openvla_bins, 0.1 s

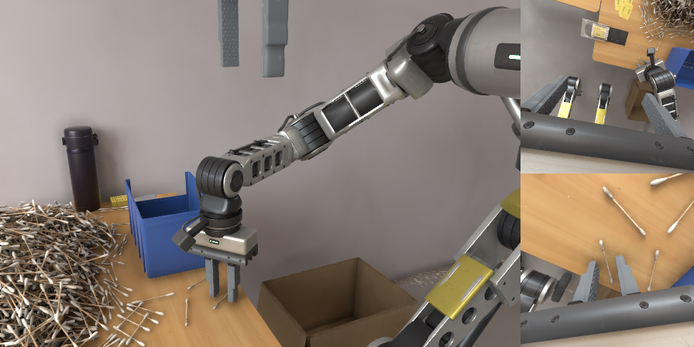R -64 203 763, 0 95 32, -91 -13 40, 26. L -12 -120 463, 0 95 32, -39 -29 87, 110. Camera 453, 0 -95 -32

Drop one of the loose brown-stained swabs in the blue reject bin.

128 129 129 128 128 128 61 128 128 128 128 128 128 255
